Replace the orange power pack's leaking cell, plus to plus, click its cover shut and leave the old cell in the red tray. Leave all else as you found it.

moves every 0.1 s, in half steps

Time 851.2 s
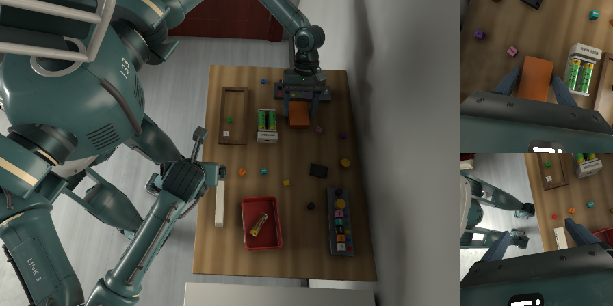C565 R484684326503587550600499495110e442654239 L557708380501586450400500500068e507645462

L500524500
L500512500
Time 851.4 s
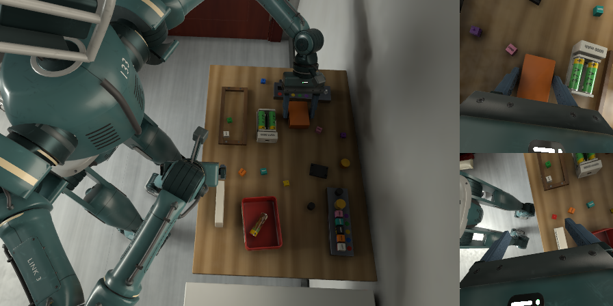C565 R484684326503587550600499495110e442654239 L557710380501586450400500500068e507645462

L500504500
hold
L500500500500500500460
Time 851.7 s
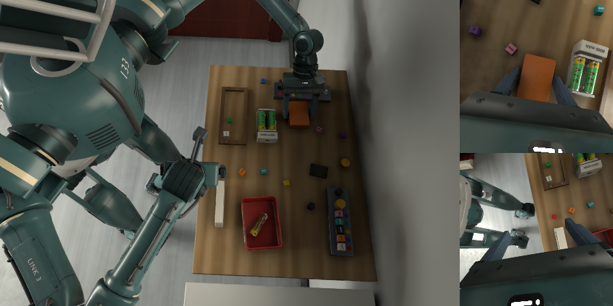C565 R484684326503587550600499495110e442654239 L557710380501586450400500500068e507645462

L500500500500500500460
L500500500500500500460
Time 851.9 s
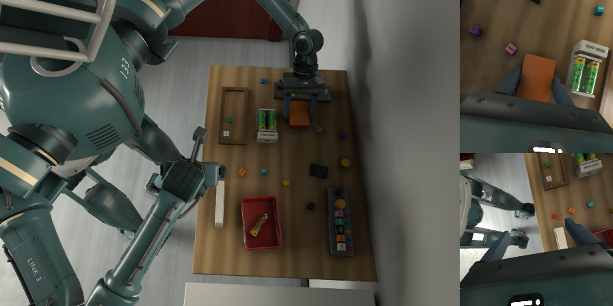C565 R484684326503587550600499495110e442654239 L557710380501586450400500500058e507645462

L500500500500500500460
L500500500500500500490
L500500500500500500490
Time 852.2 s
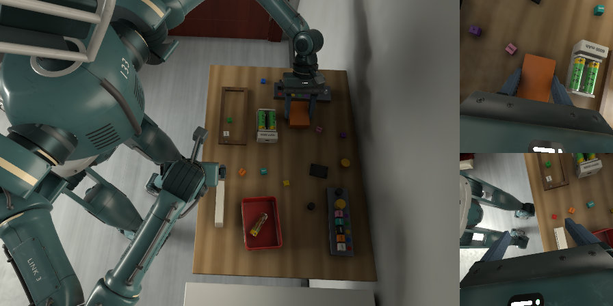C565 R484684326503587550600499495110e442654239 L557710380501586450400500500057e507645462

L500490500500500500490
L500474500
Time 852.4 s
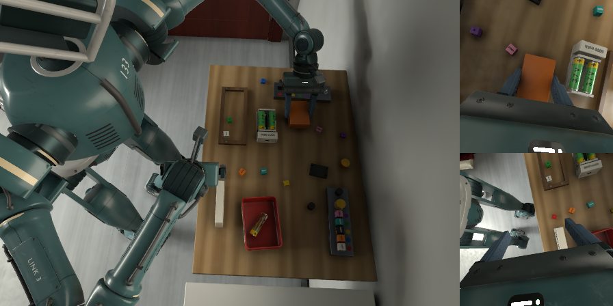C565 R484684326503587550600499495110e442654239 L557709380501586450400500500057e507645462

L497452501
L496434500
